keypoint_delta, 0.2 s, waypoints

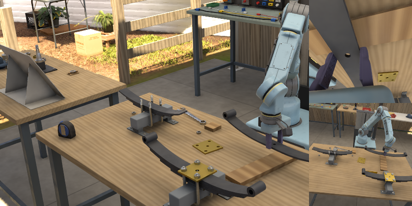R 343 742 1403, -1 100 -1, -83 -1 -56, 44. Camera 824, -3 37 93, 100 7 0

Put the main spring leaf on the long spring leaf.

R495453504495499495512501505
